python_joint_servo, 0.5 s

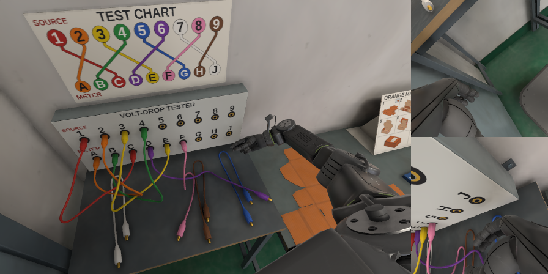R joints 31 49 -38 44 128 -71 20, 512 -355 984, -7 99 -10, 70 -3 -71, 29, tips 12 19 104, 20 60 105, 5 61 105, -8 34 56, -18 33 50. L joints -52 5 0 114 0 -46 0, 123 222 793, -34 7 -94, -94 4 34, 81, tips 13 10 103, 18 -89 104, 3 -90 105, -11 -90 102, -24 -88 86. Torso joints 904. Base. Head -26 47. Camera 123 -36 1574, 61 -30 -73, -43 -90 0
right.servo_j([0.542, 0.847, -0.655, 0.770, 2.230, -1.236, 0.343])
right.gripper.move(0.029)
right.move_thumb(0.012, 0.019, 0.104)
right.move_index(0.020, 0.060, 0.105)
right.move_middle(0.005, 0.061, 0.105)
right.move_ring(-0.008, 0.034, 0.056)
right.move_little(-0.018, 0.033, 0.050)
left.servo_j([-0.906, 0.083, -0.001, 1.998, 0.002, -0.795, 0.006])
left.gripper.move(0.081)
left.move_thumb(0.013, 0.010, 0.103)
left.move_index(0.018, -0.089, 0.104)
left.move_middle(0.003, -0.090, 0.105)
left.move_ring(-0.011, -0.090, 0.102)
left.move_little(-0.024, -0.088, 0.086)
torso.move(0.904)
base.move(0.000, 0.000, 0.000)
head.move(-0.449, 0.820)

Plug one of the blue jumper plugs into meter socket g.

right.servo_j([0.474, 0.863, -0.634, 0.908, 2.108, -1.341, -0.321])
right.move_thumb(0.012, 0.018, 0.104)
right.move_middle(0.005, 0.060, 0.105)
